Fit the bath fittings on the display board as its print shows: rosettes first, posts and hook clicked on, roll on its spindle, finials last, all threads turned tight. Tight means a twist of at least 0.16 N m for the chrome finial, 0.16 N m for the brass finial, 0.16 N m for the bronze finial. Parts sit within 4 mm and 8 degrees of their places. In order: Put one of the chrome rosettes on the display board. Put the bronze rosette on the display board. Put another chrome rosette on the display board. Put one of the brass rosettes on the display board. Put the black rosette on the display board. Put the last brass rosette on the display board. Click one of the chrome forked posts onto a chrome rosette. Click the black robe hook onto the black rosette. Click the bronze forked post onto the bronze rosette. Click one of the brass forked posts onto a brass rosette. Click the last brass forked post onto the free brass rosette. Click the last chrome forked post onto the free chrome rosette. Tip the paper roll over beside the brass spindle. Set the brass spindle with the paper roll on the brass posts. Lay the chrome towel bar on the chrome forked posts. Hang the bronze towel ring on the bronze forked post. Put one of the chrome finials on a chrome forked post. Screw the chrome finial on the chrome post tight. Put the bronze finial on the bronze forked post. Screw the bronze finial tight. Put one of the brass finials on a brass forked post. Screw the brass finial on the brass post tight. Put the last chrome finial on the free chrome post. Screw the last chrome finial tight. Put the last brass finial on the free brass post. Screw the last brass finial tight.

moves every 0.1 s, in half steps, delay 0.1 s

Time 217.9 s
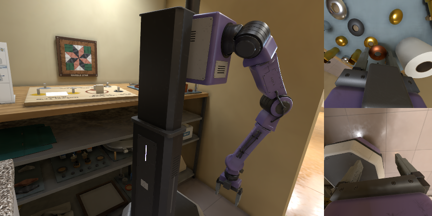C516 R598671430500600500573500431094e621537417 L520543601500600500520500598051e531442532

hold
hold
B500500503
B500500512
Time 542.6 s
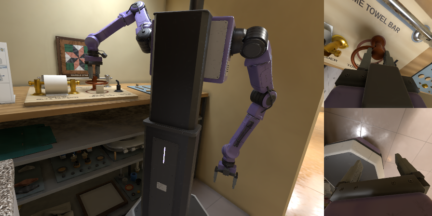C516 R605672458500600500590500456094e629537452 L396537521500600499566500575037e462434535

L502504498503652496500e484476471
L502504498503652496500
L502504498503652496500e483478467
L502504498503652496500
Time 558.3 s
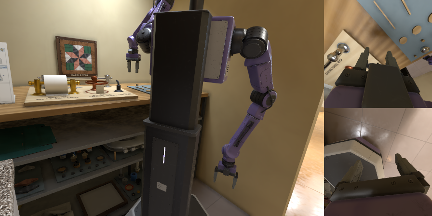C516 R605672457500600500590500456094e629537452 L456527568500600499597500477050e504423521

L648504522500458500500e563500453
L650504510500458500500e542486446
L649502502500458498500e521476440
L648500495500458498500e512476443
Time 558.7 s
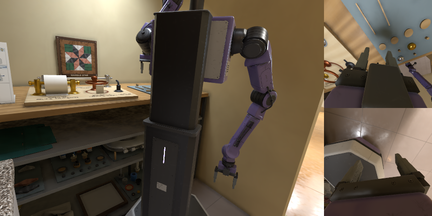C516 R605672458500600500590500456094e629537452 L476528571499600499600501497050e512423516

L649500491500460498500e508480449
L651500492500460498500e506484456
L645510493500462498500e502490474
L628532492500466498500e496498499
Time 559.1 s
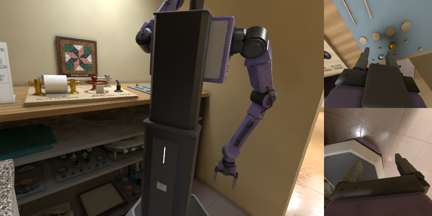C516 R605672457500600500590500456094e629537452 L500528570500600499598501519050e514420508

L600560494500472498500e488506529
L565586497e482516556
L535592499e485524564
L514578500e492524555
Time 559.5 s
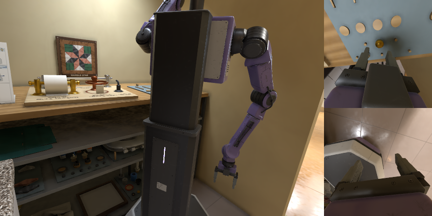C516 R605672457500600500590500456094e629537452 L515537569500600499594501533050e514421510

L504554499e497518536
L500532498e499512520
L500518498e499506510
Le499504504
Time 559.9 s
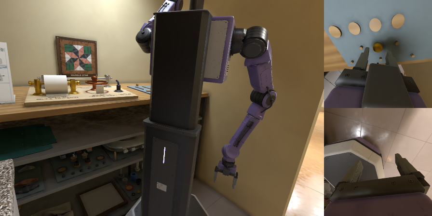C516 R605672457500600500590500456094e629537452 L516545568500600499594500534050e513424517

L500506500
hold
hold
hold
L503526494
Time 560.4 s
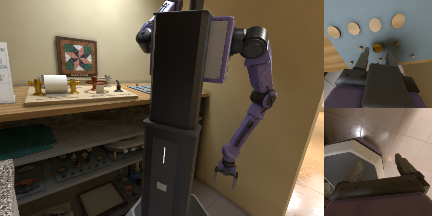C516 R605672457500600500590500456094e629537452 L516546568501600499594500534050e513425518

L504552488502502502500
L504572488
L503574492
L500554498
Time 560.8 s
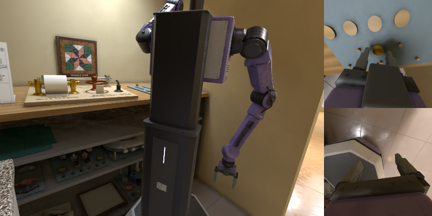C516 R605672457500600500590500456094e629537452 L516553567500600500594500533050e514428521

hold
hold
L500504500500500498460
L500502498500500498460
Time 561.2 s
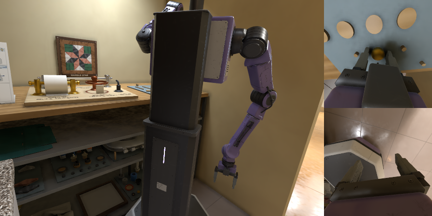C516 R605672457500600500590500456094e629537452 L516558567500600500594500533048e515431525

L500502500500500500460
L500502500500500500490
L500498500500500500490
L500476498500500500490
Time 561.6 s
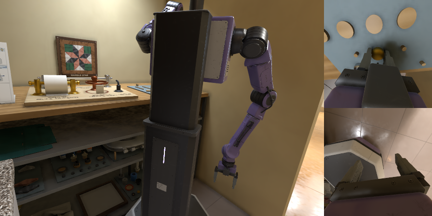C516 R605672457500600500590500456094e629537452 L516558567500600500594500533037e514431525

L497450492
L490428472
L479424450
L475438438
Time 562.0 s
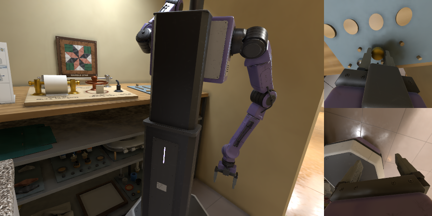C516 R605672458500600500590500456094e629537452 L515549564500600500594500533037e513424517

L473458435
L480478455
hold
hold
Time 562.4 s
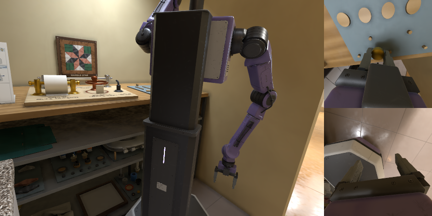C516 R605672457500600500590500456094e629537452 L512543556500600500594500533037e510419509

L500502498
hold
hold
B500500504
B500500516
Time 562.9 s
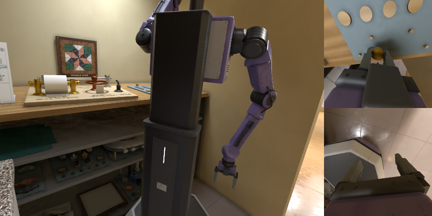C516 R605672457500600500590500456094e629537452 L512543555500600500594500533037e510419509

B500500534
R500502502 L496502499 B500500552
B500500564
L494502499 B500500570
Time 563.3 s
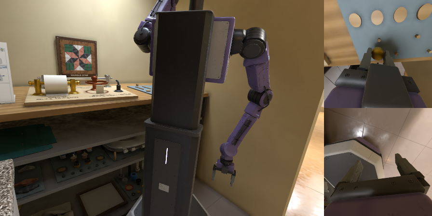C516 R602672465500600500594500466094e627537465 L500543553500600500590500543037e501419506

B500500570
B500500564
R500502500 B500500554
L502502500 B500500539
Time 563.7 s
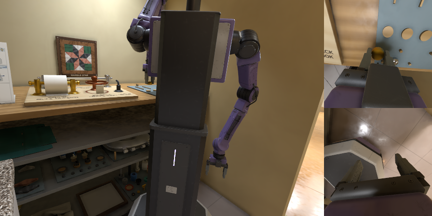C516 R597672478500600500598500482094e622537479 L480543546500600500582500558037e491418501

B500500521
hold
R502504498 L504502501
hold
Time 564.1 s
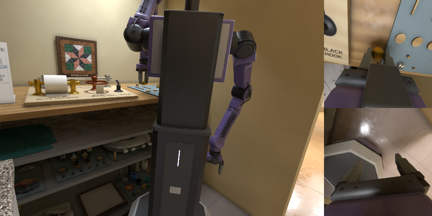C516 R593672483500600500599500490094e619537486 L472543542500600500577500564037e487419498

hold
hold
L498496500500498500500
L498470500500486500500
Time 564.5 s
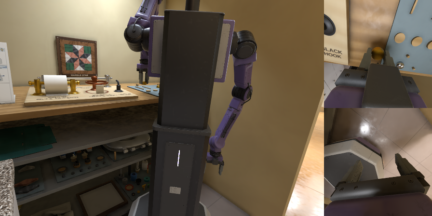C516 R594672483500600500599500490094e619537486 L473544542500600500577500563037e487419498

L492440501500472500500e507476451
L465416503500450500500e499470439
L433410504500434500500
L398424507500426500500
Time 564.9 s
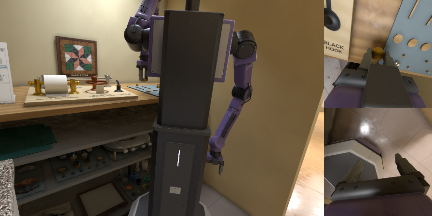C516 R594672483500600500599500490094e619537486 L470534543500600500566500575037e487415491

L375446510500426500500
L361470512500430500500
L355486509500432502500e465512543
L353496499498434502500e460516551
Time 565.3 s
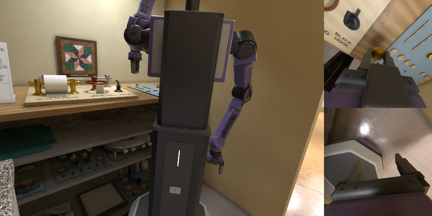C516 R594672483500600500599500490094e619537486 L454525544501600500535500594037e484414490

L352500487500432502500e457518548
L355502467500432502500
L360504449500430502500
L369504430500430502500
